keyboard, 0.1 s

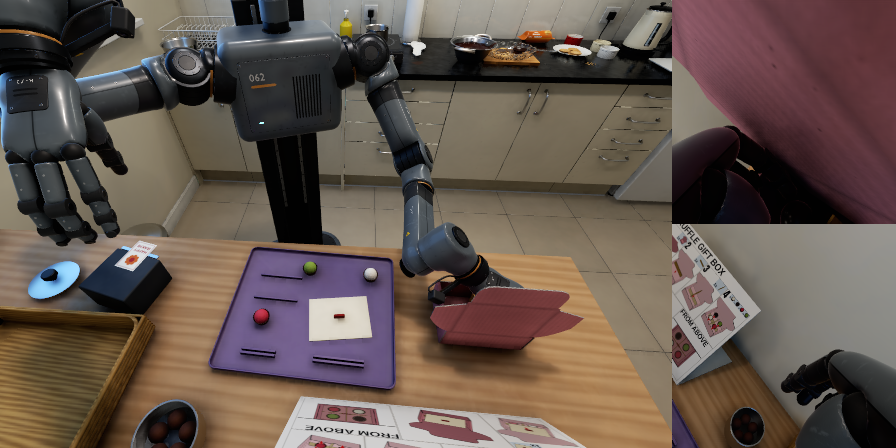R -278 242 280, 0 100 0, 27 0 -96, 96, tips 17 -13 122, 29 106 123, 6 107 125, -18 107 121. L 336 590 272, 29 95 -12, -83 32 47, 18, tips 16 -22 124, 26 -70 125, 6 -44 70, -13 -41 61. Camera 1481, 0 73 69, 100 1 0

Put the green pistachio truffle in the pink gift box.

L> x1
